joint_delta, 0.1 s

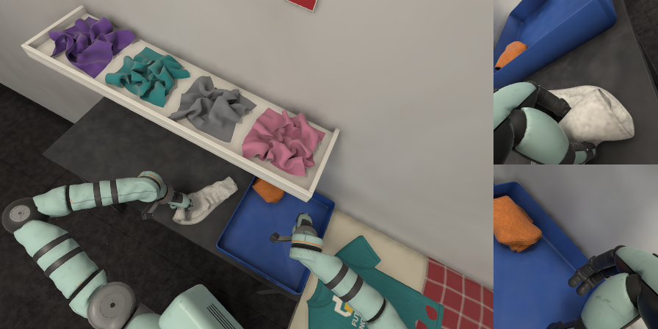R joints 124 67 -81 116 105 -95 108, 561 -113 952, 0 0 -100, 100 0 0, 43, tips 12 11 105, 17 67 105, 3 67 105. L joints 97 104 -80 127 125 -56 -5, 462 268 838, -5 9 -99, -50 86 10, 10, tips 13 -28 104, 17 -50 105, 4 -50 105. Torso joints 100. Base. Camera 267 23 1776, 45 11 -89, 46 -88 12

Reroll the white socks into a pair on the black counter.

R499500500500499501500501t500500500i500500500m500499500 L580452453487486400615498t500499500i500501499m500501499 B500500500
